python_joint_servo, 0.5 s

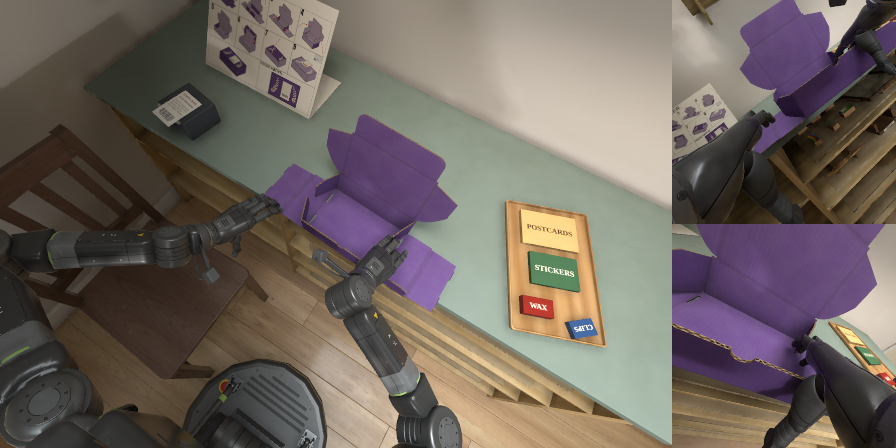R joints 68 18 -62 100 16 -93 75, 593 -36 802, 19 8 -98, 96 -22 17, 96, tips 15 -37 107, 22 129 108, 4 128 110, -14 110 120, -31 125 83. L joints 76 78 -83 128 25 -35 67, 503 245 813, 35 -19 -91, -89 24 -40, 96, tips 15 36 106, 21 -130 107, 4 -131 108, -13 -131 105, -31 -125 83. Torso joints 171. Base. Camera 319 -62 1602, 37 18 -91, 54 -84 5
right.servo_j([1.195, 0.317, -1.083, 1.752, 0.285, -1.622, 1.304])
right.gripper.move(0.096)
right.move_thumb(0.015, -0.037, 0.107)
right.move_index(0.022, 0.129, 0.108)
right.move_middle(0.004, 0.128, 0.110)
right.move_ring(-0.014, 0.110, 0.120)
right.move_little(-0.031, 0.125, 0.083)
left.servo_j([1.327, 1.363, -1.444, 2.232, 0.428, -0.602, 1.177])
left.gripper.move(0.096)
left.move_thumb(0.015, 0.036, 0.106)
left.move_index(0.021, -0.130, 0.107)
left.move_middle(0.004, -0.131, 0.108)
left.move_ring(-0.013, -0.131, 0.105)
left.move_little(-0.031, -0.125, 0.083)
torso.move(0.171)
base.move(0.000, 0.000, 0.000)

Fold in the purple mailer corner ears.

right.servo_j([1.184, 0.319, -1.075, 1.738, 0.312, -1.606, 1.299])
right.move_index(0.018, 0.129, 0.107)
right.move_middle(0.011, 0.126, 0.110)
right.move_ring(-0.016, 0.100, 0.123)
right.move_little(-0.031, 0.126, 0.083)
left.servo_j([1.633, 1.181, -1.496, 1.950, 1.088, -0.902, 0.651])
left.move_middle(0.004, -0.131, 0.107)
left.move_ring(-0.012, -0.130, 0.104)
